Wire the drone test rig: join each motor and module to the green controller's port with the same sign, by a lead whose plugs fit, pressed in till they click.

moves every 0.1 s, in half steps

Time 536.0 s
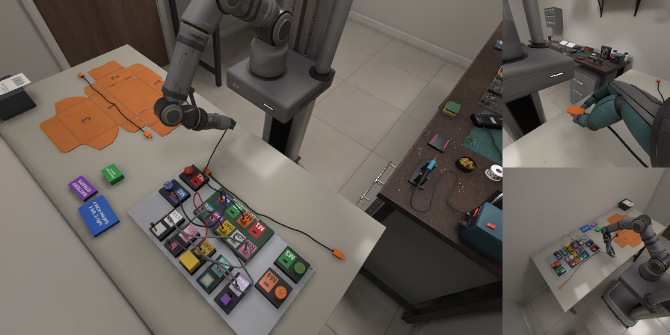C555 R489651397524577560595495469005t515526605i513551606m506538553e485566422

R515376409475508508500t501515495i502485494
R517380403474508509500t501517494i503483493
R515386400470510511500t501519493i503481492
R516390395468512512500t502521492i504480492
R516396391464512513500
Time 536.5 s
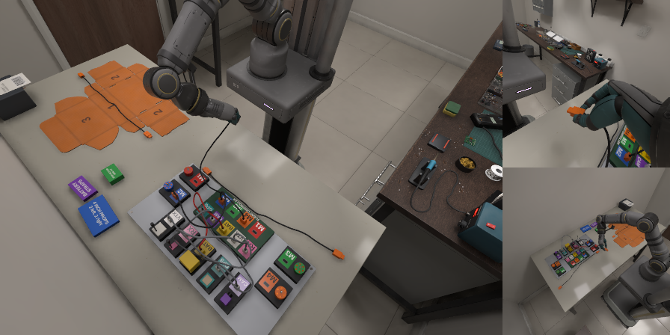C555 R493627376520589542593495464005t515527605i513550605m506538553e493557425

R517404384462514512500
R517410379460514513500t501521492
R516418375458516514500
R514426372456516515500
R515436369453518516500
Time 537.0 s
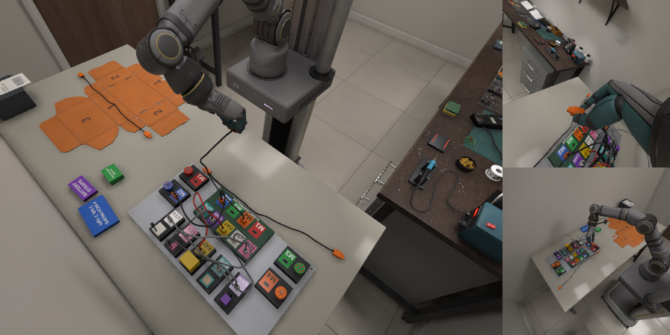C555 R496608349513598513590494456004t516527605i513550606m506538553e496557423

R516448365451518517500
R514458361450518520500
R514472357450518520500
R515486354449518522500
R518504355449520522500
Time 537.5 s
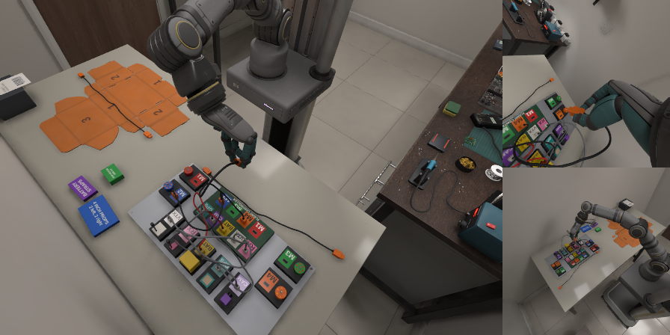C555 R499600319499597478585489448004t516527605i513550606m506538553e499564414

R520522356449520524500
R524544363450518526500
R529568372454516529500
R537592390461514530500
R548612414467512530500
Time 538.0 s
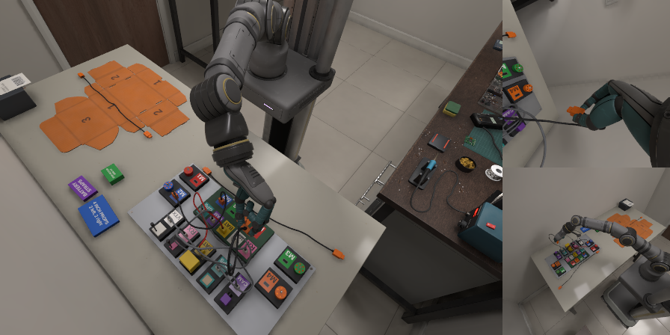C555 R504609290478583448581485443004t516527605i513550606m506538553e506577404

R555628441475510528500
R559640470483508527500
R558646492492506523500
R552650508497504519500
R536642513499502513500t500518494i503483493
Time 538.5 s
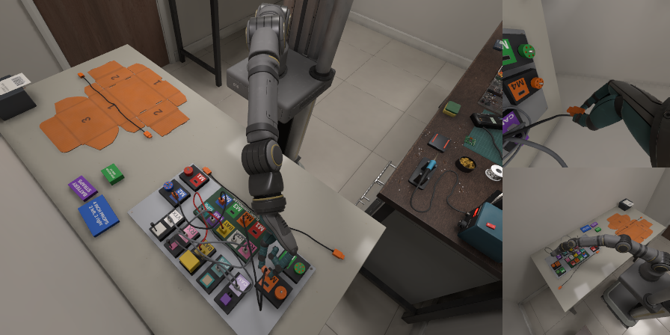C555 R516636282462571441579493439004t516527605i513550606m506538553e512584400

R522630510t500512496i502489496
R506608504t499510497i501490497
R497582497
R494554496
R495528498
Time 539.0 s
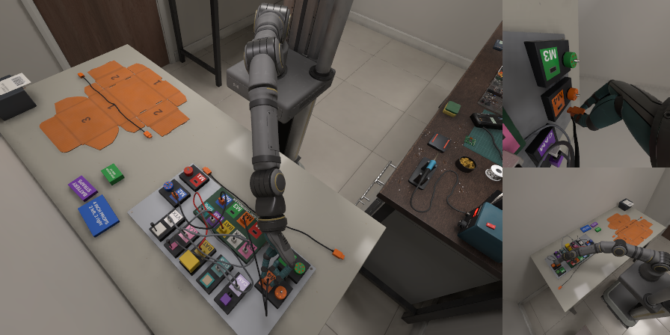C555 R518658282459570441579496439005t515527605i513551606m506538553e512596397

R497512499
hold
hold
hold
hold
R499506503
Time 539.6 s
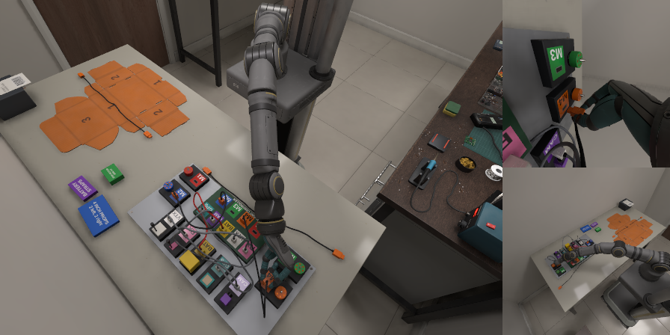C555 R518660282459570441579495439005t515527605i513551606m506538553e512597397

R499510503
R499508503501496502500
R499498503501490502500
hold
R500496504
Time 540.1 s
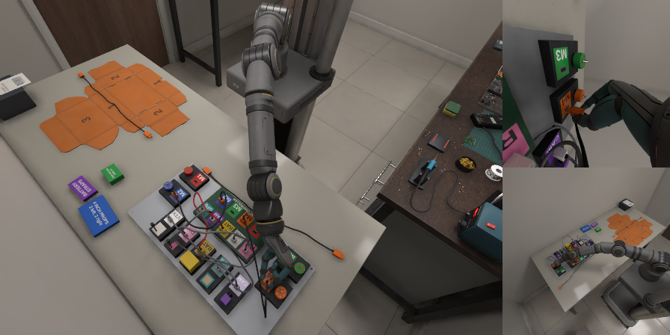C555 R518661282461570440582496442005t515527605i513551606m506538553e510599397

R502500504
R501504502
R501506502
R498506501497500499500
R498506501497502497500
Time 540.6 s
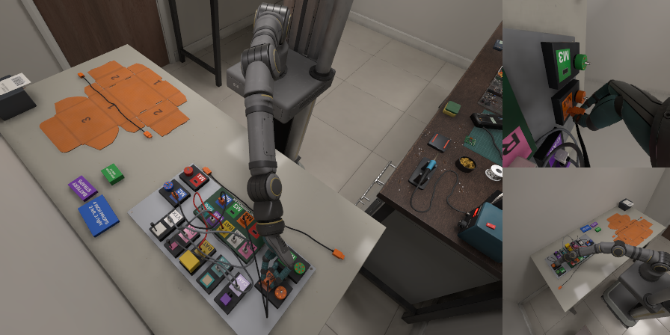C555 R518662282461569440582496443005t514527605i513551606m506538553e510599397

R496508502497504497500
hold
R499504503499502498500t499512496i502486495
R499504503499500498500t500514495i503484494
Rt501516495i503482494
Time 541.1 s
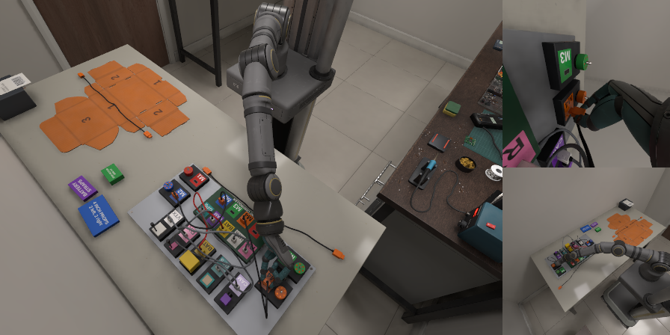C555 R518663283461569439581494441005t513527604i513551606m506538553e509600397

R498502501t502518494i504481493
Rt502520493i504479491
Rt502520492i502477490
hold
hold
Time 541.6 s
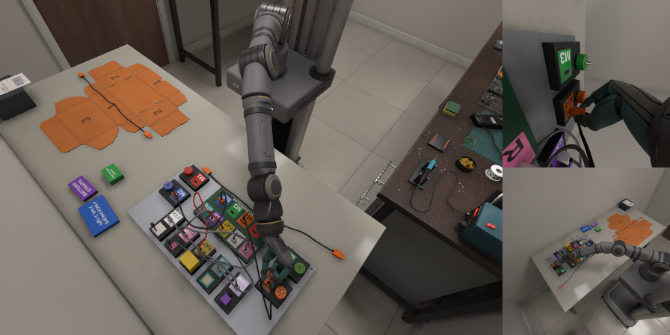C555 R518663282461569439581494441004t512528604i515552606m506538553e508600397

hold
hold
R497502503500496500500
R495504504500494500500
R495504504500492500500
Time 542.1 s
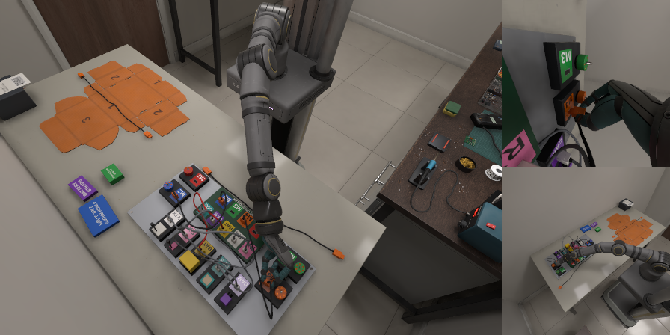C555 R518663283463569438582493443003t512529604i516552606m506538553e508600397

R494502502500492500500
R494502502
hold
hold
hold
R494502502503496501500t502517494i501479491
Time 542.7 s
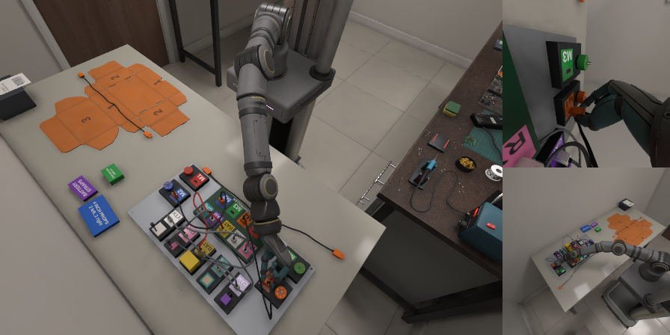C555 R518663283464569437584493445003t513529604i516552606m506538553e506601398

R495502504503494503500t502516495i501480492
R495504504506494504500t502515495i500481492
R495504504504494505500t501513496i499481493
R496502502504496505500i501482494
R496502502
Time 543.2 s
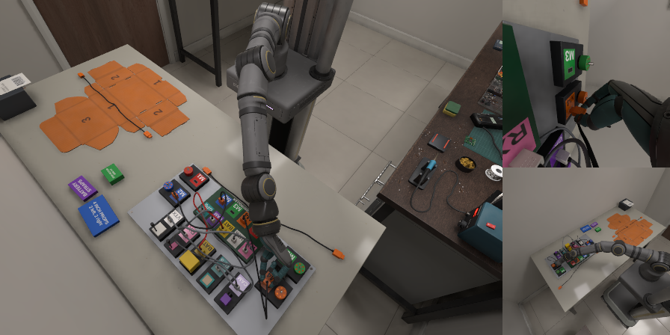C555 R518663283465569437586497448004t513529604i513553606m506538553e507601397

Rt501513496
hold
hold
R496504502503496503500
R496504502507492506500
R496504502508488508500
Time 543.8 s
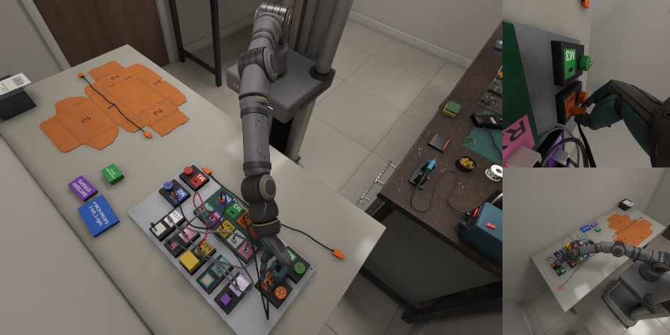C555 R518663283465570438587500451004t513529604i514553607m506538553e508602397

R496502502508488508500
R496504502507492506500
hold
R497504503
hold
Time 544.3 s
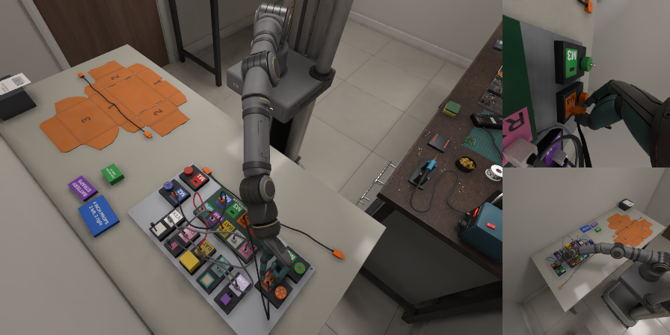C555 R518663283466571438589504455004t513529604i514553607m506538553e510604397

hold
hold
R494510502499500498500t501515495i502480493
R493514505497502497500t502523491i504473488m500500501
R492518506495504493500t503525489i506471486
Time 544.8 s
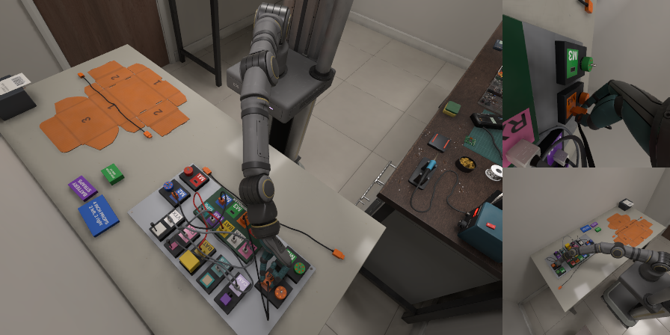C555 R518663283466570437589502454003t512530604i513553606m506537553e509604397

R492516508492504492500
R492516506494502492500i506470486
R493514505495502493500m500500499
R494514502502500499500
R496514502506500504500
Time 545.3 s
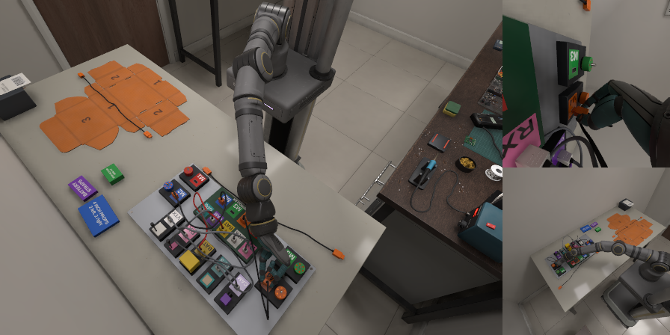C555 R518664283468569435588496452002t510531604i512554607m506537552e505603398

R496516500511500510500
R499514498512500512500
R500514500511500510500
hold
R495514504502498499500
